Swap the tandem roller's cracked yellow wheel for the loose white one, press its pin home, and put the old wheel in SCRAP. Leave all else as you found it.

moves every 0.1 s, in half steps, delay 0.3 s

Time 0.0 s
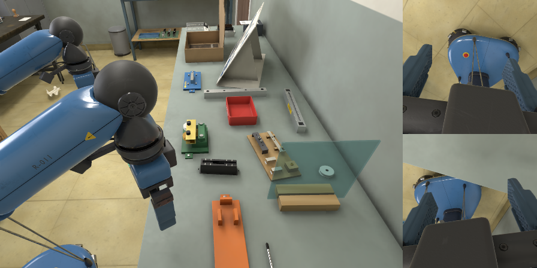C539 R474594313500600500549500413094e404561283 L411602405500600500549500413094e340564373

hold
B501501500
B505503499
B509505497
B513508496
B518511496
B522513495
B525515494
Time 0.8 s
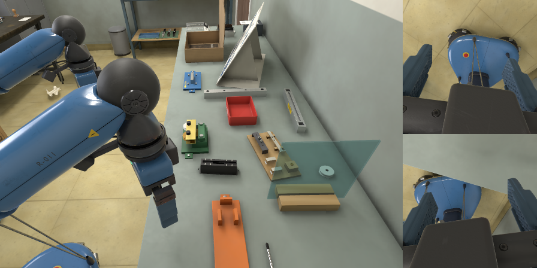C539 R475593314500600500549500413094e405561285 L413602407500600500549500413094e342564375

B528517493
B530519492
B532520491
B534520491
B536521491
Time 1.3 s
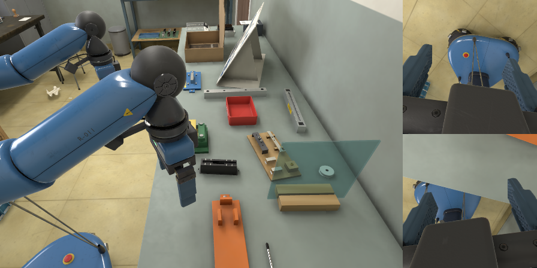C539 R483594325500600500547500412094e411561296 L423602419500600500547500412094e351564388

B536522491
B536521491
B535521491
B533520491
B531519491
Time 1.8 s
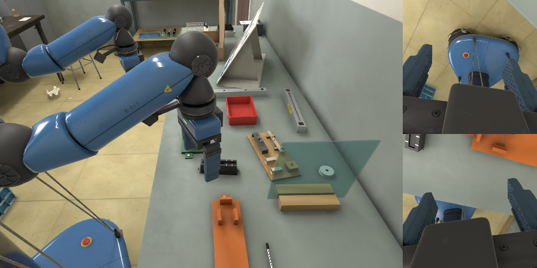C539 R495594339500600500544500410094e422561313 L438602436500600500544500410094e364564406

B529517492
B526516494
B522514495
B519512495
B515509496
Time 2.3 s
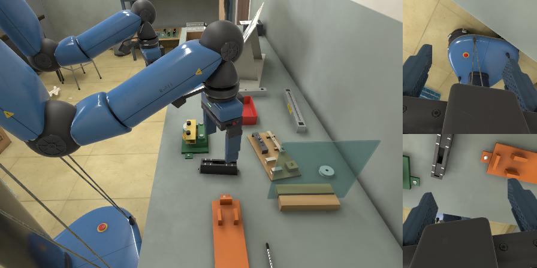C539 R506594352500600500541500409094e433561328 L453602450500600500541500409094e378564423

B511506497
B506503498
hold
hold
hold
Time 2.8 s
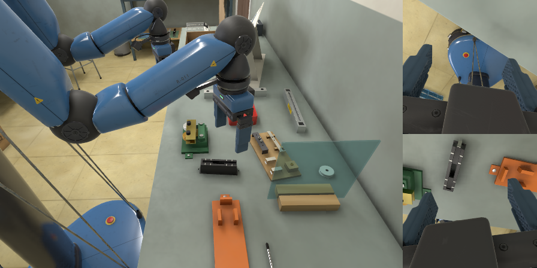C539 R512594358500600500539500408094e439561336 L460602457500600500539500408094e386564433

hold
hold
hold
hold
hold
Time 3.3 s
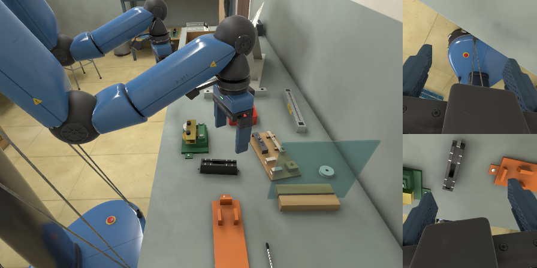C539 R512594358500600500539500408094e439561336 L460602457500600500539500408094e386564433

hold
R485504495502504496460 L504500480501504498460
R471512492501508492460 L509500458500508496460
R453520488503514488460 L515500435501510492460
R437524484503518484460 L521500416502514490500
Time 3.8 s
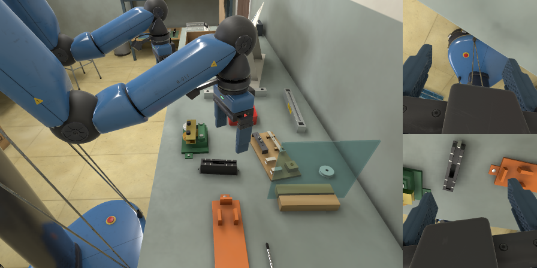C539 R511594358501600501538500408094e437561336 L461602455501600500538500408094e386564432

R428528480503520482464 L524500406502516490460
R424530478503520482500 L522502403503518488460
R424532478504522480500 L525502402501518487469
R426532481504522480500 L526502400500518489500
R428528480503520482500 L528500401500518489500
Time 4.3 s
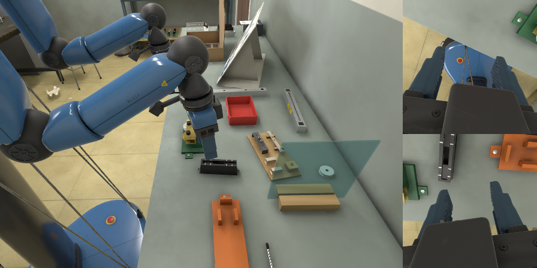C539 R496600354515599502524498403044e418566330 L466602435508600502527500404056e384564428

R436524481505518485500 L527500403501518487500
R452520486503514488500 L524502404501516487500
R467514490501508492500 L524502410500514489500
R484506497502504496500 L519500432501512492500
L513500455500510496500
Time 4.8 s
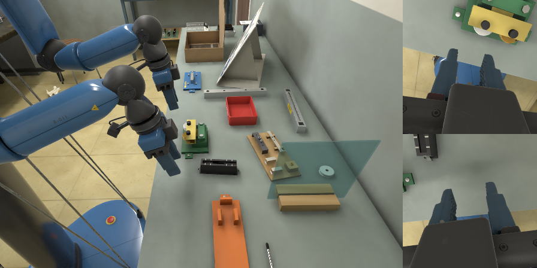C539 R476608348531595501504500400041e387563318 L473603407520598502510500400032e385564423

L508500477
R500500500
hold
hold
R500500500 L500500500501500498500
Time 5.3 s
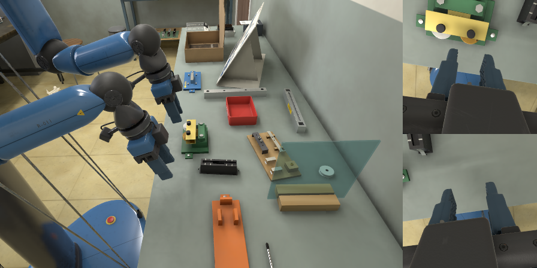C539 R473609347534594501501500400041e380561315 L476603393524597500501500400032e388563419

L500500500
L502504501500500504500
L508514501500500511500
L519528502498500519500
L526538500499500528500
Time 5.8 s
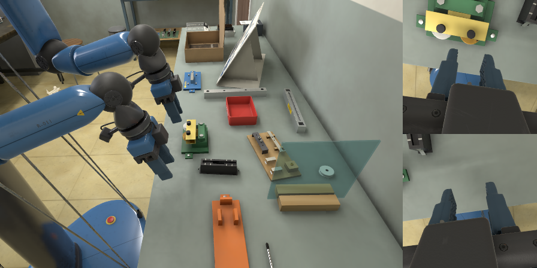C539 R473609347534594501501500400041e381561315 L476604394524597501501500400032e389563419

L526540500501500529500
L520540500500500520500
L511536500500502511500
L504530500
L498522499500500500500
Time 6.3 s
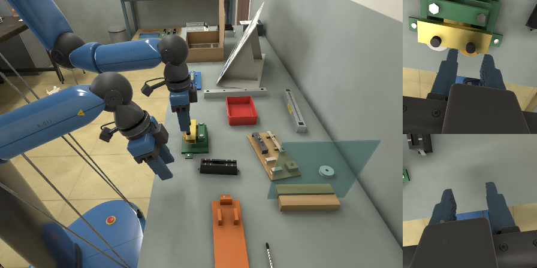C539 R474609347534594501501500400041e381561315 L482613394504600500502500400032e402559416

hold
hold
L502500501500500500468
hold
hold
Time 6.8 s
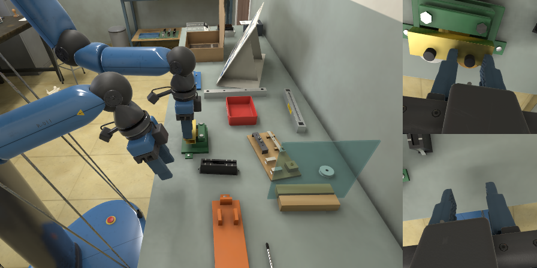C539 R473609347534594501501500400041e381561315 L483619394500600500501500400032e406557415

hold
hold
hold
hold
hold
hold
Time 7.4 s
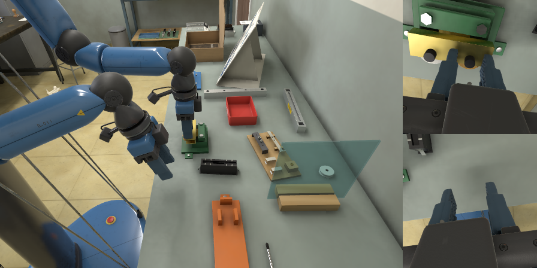C539 R473609347534594501501500400041e381561315 L483619394500600500501500400019e406557415

hold
L500486500
L500472500
L500452500499500497500
R497500503 L501442507501500494500
R497502516 L501460538501500492500
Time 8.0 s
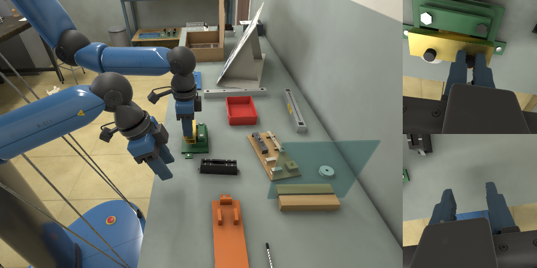C539 R474610347534594501501500400041e381561315 L483618394500600500501500400012e406557415

R498506534499500497500 L501484572500500491500
R497512557 L501496592500500491500
R497516577500500496500 L501502598501500492500
R497516586 L502504597501500494500
R494518589502500496500 L501502594501500494500
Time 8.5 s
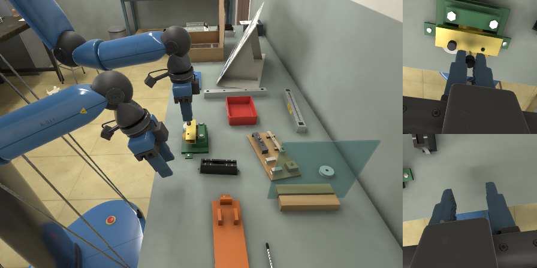C539 R473610351535594500501500400041e383561313 L483608402506600500501500400012e402559419

R494518589502500496500 L500502590502500494500
R494518589502500496500 L499502582502500494500
R496516585502500496500 L501500564
R497514577 L501500544502498496500
R496512559501500498500 L501500522
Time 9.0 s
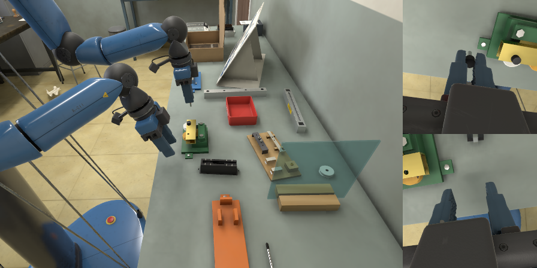C539 R472615375539592500501499400041e397564314 L484609429513599500501500400012e397561427

R496508540
R498502519 L498500499500500500500
hold
hold
hold
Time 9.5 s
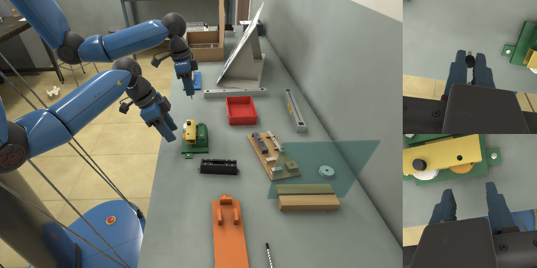C539 R471619393541591500500499400041e407566324 L484609439515599501501501400012e396561430

R511512500500498491500
R522522501501498483500
R524522500501500483500
R524516500499500487500
R524510500500500491500
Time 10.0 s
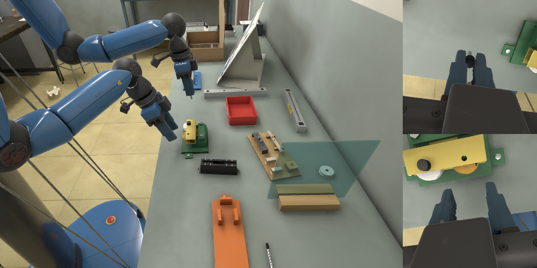C539 R472620394543590500501500400041e407566324 L484609439515599501501500400012e396561430

R522504499
R513500499
hold
hold
R500498500500500500487
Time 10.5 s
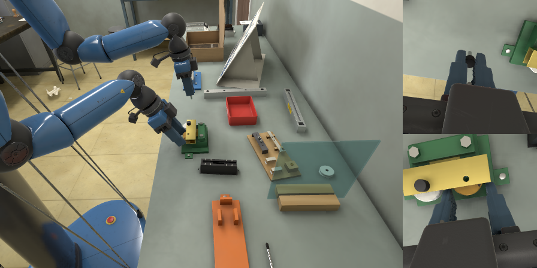C539 R479624394553585500501500400041e408566325 L484609439515599501501500400012e396561430

hold
R500500500
hold
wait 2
R498500499
R491498500
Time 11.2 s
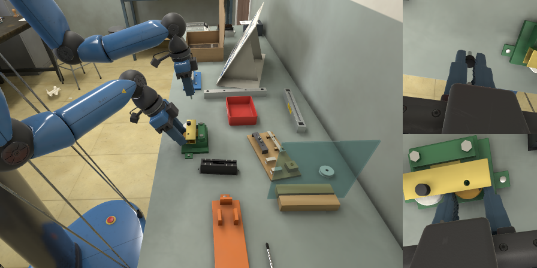C539 R479624394553585500501500400035e408566325 L484609439515599501501500400012e396561430

R487498501500500500510
R491500500500500500507
hold
hold
hold
hold
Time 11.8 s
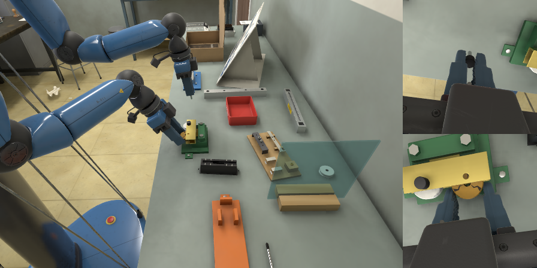C539 R477624394553585500501499400035e407566324 L484609439515599501501500400012e396561430

R498498499501500503500
R498498499502500512500
R500500500499500522500
R502500501499500528500
R500500500500500530500
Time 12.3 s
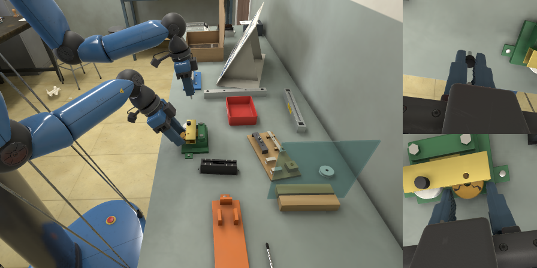C539 R477624394551586500501500400042e407566324 L484609439515599501501500400012e396561430

R500498500500500530500
R500496500498500530500
R498496499498500530500
R498496499500500530500
R500496500501500529500
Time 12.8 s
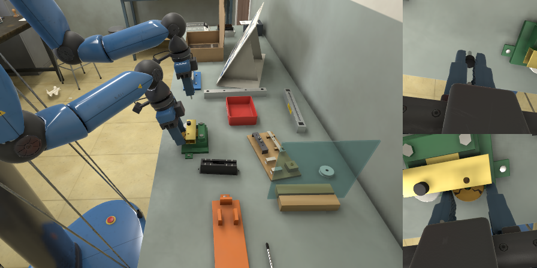C539 R477624394526597500501500400042e411566330 L484609439515599501501500400012e396561430

R500496500500500524500
R500498500499500513500
hold
hold
R498498499500500500460
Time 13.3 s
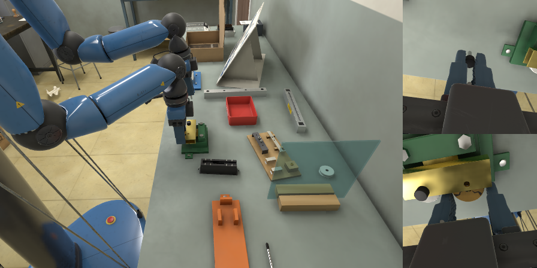C539 R477623394501600500502500400042e419565337 L484609439515599501501500400012e396561430

R498498499500500500460
R500500500500500500460
hold
hold
R500500500500500500490
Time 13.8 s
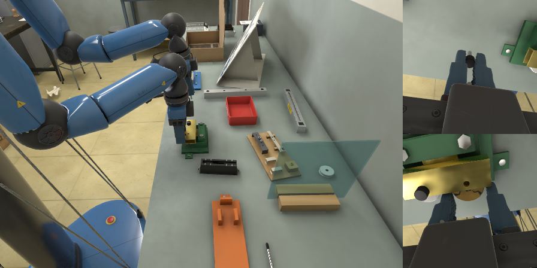C539 R477623394500600500502500400042e420565338 L484609439515599501501500400012e396561430

R500500500500500500490
R498500499500500500490
hold
R500500500
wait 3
R483500499
R463498499
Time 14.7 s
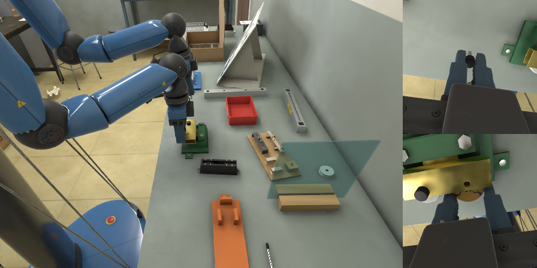C539 R477623394500600500502500400036e420565338 L484609439515599501501500400012e396561430

R444498498
R437504499
R450526500
R471544501
R489542500
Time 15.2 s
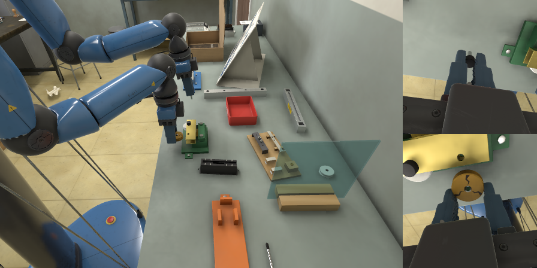C539 R468623394501600500502500400036e416566335 L484609439515599501501500400012e396561430

R498530499
R500516500
hold
hold
R500500500500500500514 L501498498500500496500
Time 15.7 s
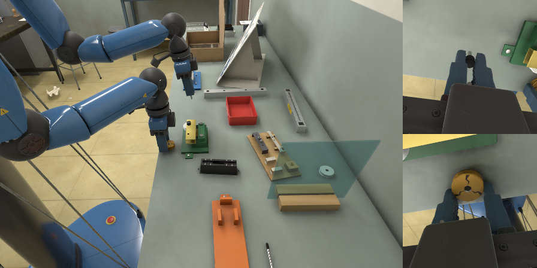C539 R463632394500600500502500400036e412566332 L484609439515599501501500400012e396561430

R500496500 L503498499500500491500
R503480499 L504500502499500487500
R504458500 L506498502501500483500
R510432498 L503498499500500485500
R520416494 L501498498501500487500
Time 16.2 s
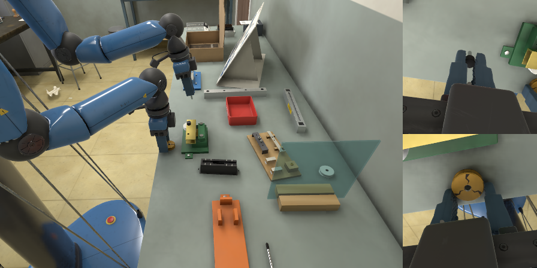C539 R463631394500600500502500400050e412566332 L484609439521598500501500400012e393562430

R547424488500502496500
R573444482498504490500
R593464477497506486500
R601480474498506484500 L502500501
R603486473498504484500
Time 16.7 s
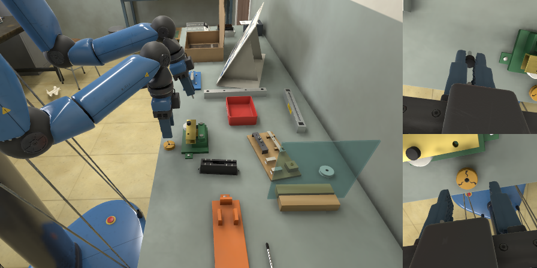C539 R473612391504600500500500400050e416566334 L484609439530595501501501400012e388564429

R602486472498504484500
R602484472498506484500
R603484473498506484500
R603486473498504484500
R603486473496504483500
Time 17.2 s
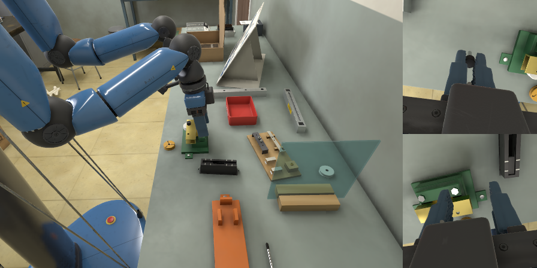C539 R498608384517599498496499400050e424564338 L485609439530595501501501400012e388563429

R604484471496504483500
R603484473498504484500
R603484473499506482500
R603484473499506482500
R603484473498504484500
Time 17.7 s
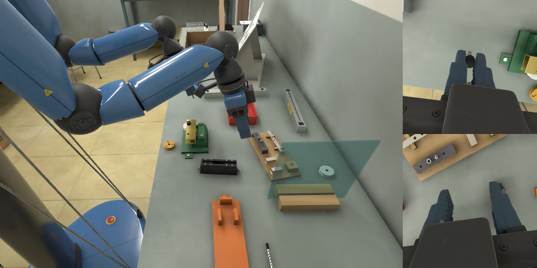C539 R527603376531595495491498400050e437560343 L485609439530595501501501400012e388563429

R603484473498504484500
R603484473499504482500
R601484474499504482500
R598484475500504485500
R591484476499504487500
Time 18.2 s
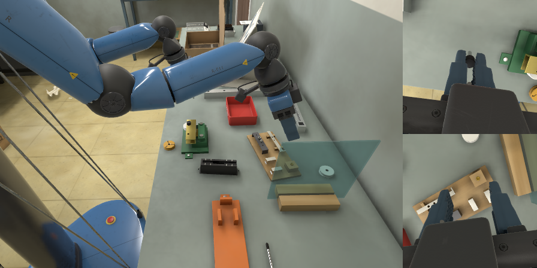C539 R556599368544589492486498401050e454552345 L485609439530595501501501400012e388563429

R572486481498504488500
R548492490500502491500
R524496495
hold
R497498501501500498500
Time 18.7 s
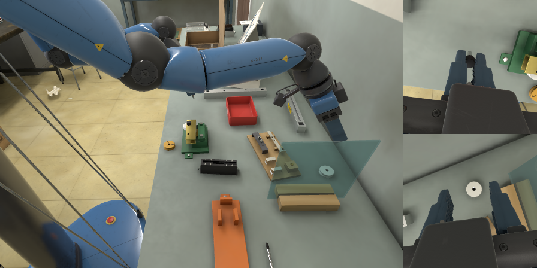C539 R581596362555583489482499402050e472538346 L485609439530595501501501400012e388563429

hold
hold
R502500501
R502504501
R500508500e500508500 L500498500e502508501
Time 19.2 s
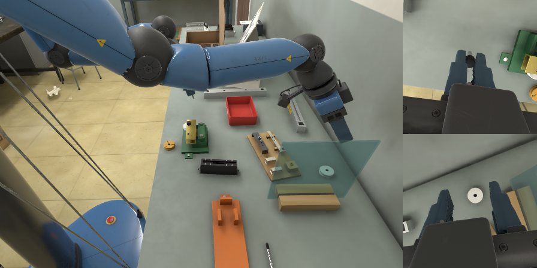C539 R581595362556582489481500402050e472538346 L485609439530595501501501400012e388563429

R498514499e500518500 Le504518502
R498520499e500524500 Le504522502
R500524500e500528500 Le506526501
R500530500e500532500 Le508530501
R500534500e500536500 L500498500e508534501
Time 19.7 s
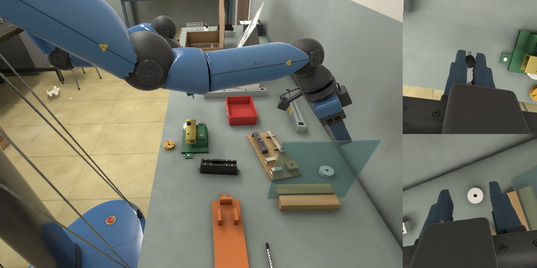C539 R582599362556582489481500402050e473541346 L485609439530595501501501400012e389567429

R500536500e500538500 Le510536502
R500538500e500540500 Le512536503
R500540500e500540500 Le513536501
R500540500e500540500 Le514536502
R500538500e500540500 Le514536502
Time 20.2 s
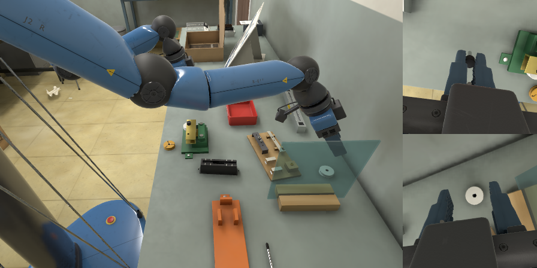C539 R582609362556582489482500402050e473551346 L485609439530595501501501400012e391576429

R498536499e500540500 Le514534502
R498532499e500536500 L500500500e514530502
R500528500e500530500 Le513526501
R500524500e502524501 Le510522502
R500520500e500520500 Le508518501
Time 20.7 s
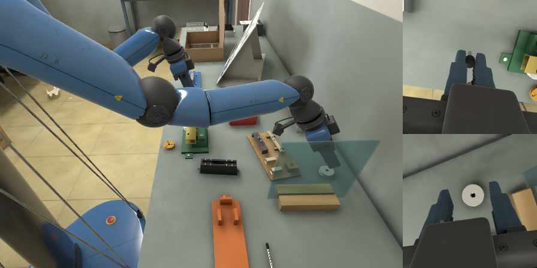C539 R582619362556582489481500402050e473560346 L485609439530595501501501400012e394584430

R500514500e500514500 L500502500
hold
hold
hold
hold
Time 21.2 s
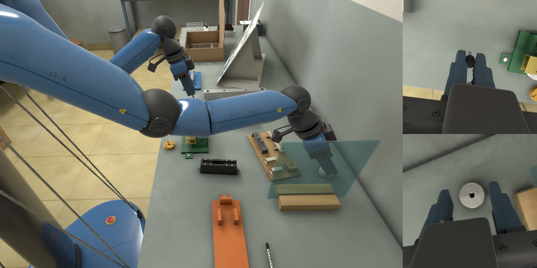C539 R582624362556582489482500402050e473566346 L485609439530595501501501400012e397590430

R503514499
R507526499
R507528499
R503524499
R498514499
hold
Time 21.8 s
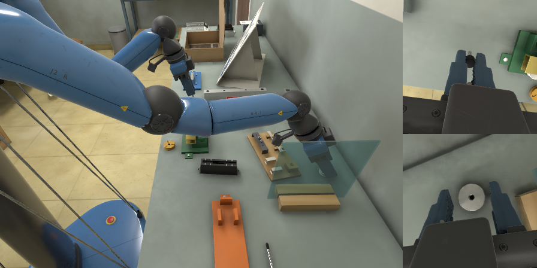C539 R583628361556582489481500402050e474565346 L485609439530595501501501400012e397590430

L498498499
R499500502500500500460
R500500500500502500460
R500500500500500500460
hold
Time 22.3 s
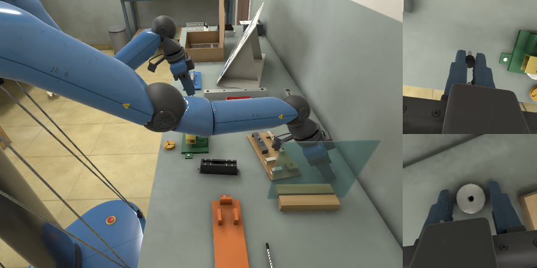C539 R583630361556582489481500402050e475563346 L485609439530595501501501400012e397590430

hold
R498498499500500500460
hold
hold
hold
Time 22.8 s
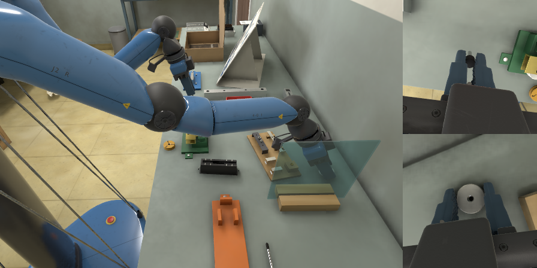C539 R583630361556582489481500402036e475563346 L485609439530595501501501400012e397590430

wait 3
R500498500 L500500500
R500494500
R500486500e502486501 L500500500e494490499
R500480500e502474501 Le489482500
R500474500e502470501 Le487478499
R498472499e500472500 L498502499e487476499
R498466499e500466500 Le486472498
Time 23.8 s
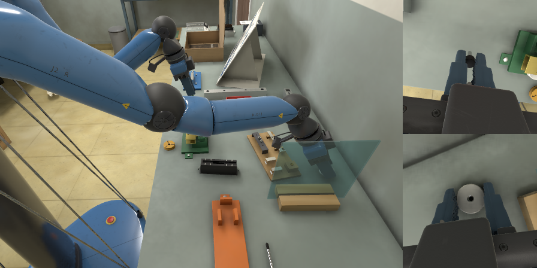C539 R583629361556582489481500402036e475562346 L485609439530595501501501400012e396589430

R498464499e500462500 Le486468498
R500462500e502460501 Le486466498
R500460500e500460500 Le486466498
R500458500e500460500 Le487464499
R498458499e500460500 Le487464499
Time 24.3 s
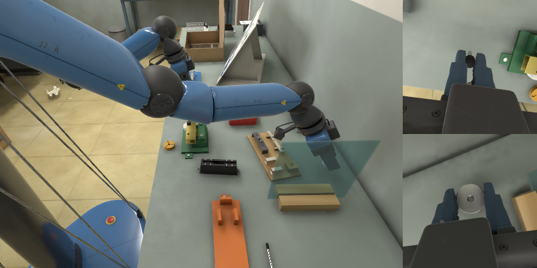C539 R583619361556582489481500402036e475551346 L485609439530595501501501400012e392579429

R498460499e500460500 Le489462500
R500464500e502462501 Le491466500
R500468500e502466501 Le492470499
R500472500e500472500 Le494474499
R500478500e500478500 L500498500e496478500
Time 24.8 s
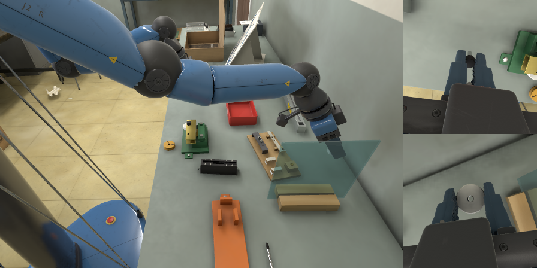C539 R583609361556582489481500402036e475542346 L485609439530595501501501400012e390571429

R500482500e500484500 Le497484501
R500488500e500490500
hold
hold
hold
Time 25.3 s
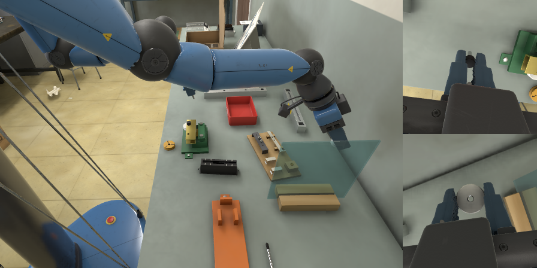C539 R583602361556582489481500402036e475535346 L485609439530595501501501400012e389564429

R480500500
R458504501500498500500
R434508502500496500500
R414510502500496500500
R403514502500496500500
